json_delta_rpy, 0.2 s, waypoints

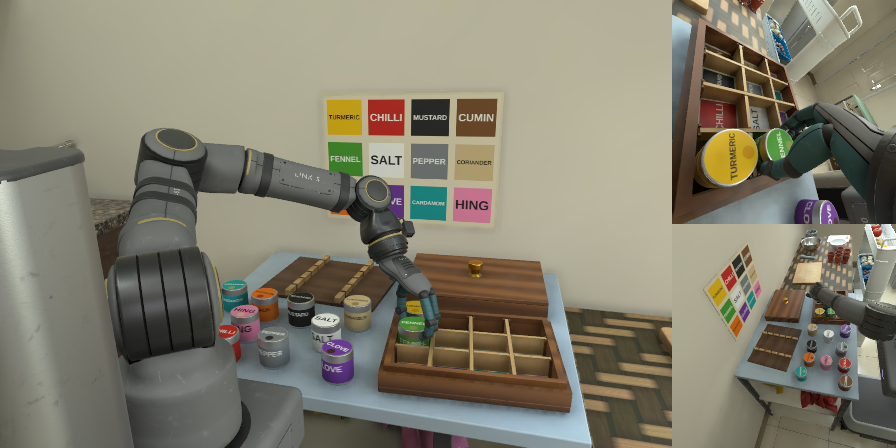R 397 -206 61, 0 -1 -100, -65 -76 1, 46, tips 13 8 104, 18 67 105, 3 67 106. Base. Camera -365 -323 478, 91 29 -30, 29 -95 -3

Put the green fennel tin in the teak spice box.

{"arm": {"position": {"x": 0.0, "y": 0.0, "z": 2.0}, "rotation": {"roll": 0.4, "pitch": -0.2, "yaw": 0.0}, "grip": 0.63, "thumb": {"thumb_x": 0.0, "thumb_y": -2.0, "thumb_z": 0.0}, "index": {"index_x": 0.0, "index_y": 2.6, "index_z": 0.0}, "middle": {"middle_x": 0.0, "middle_y": 2.6, "middle_z": 0.0}}, "base": {"forward": 0.9, "left": 0.0, "turn_left": 0.0}}
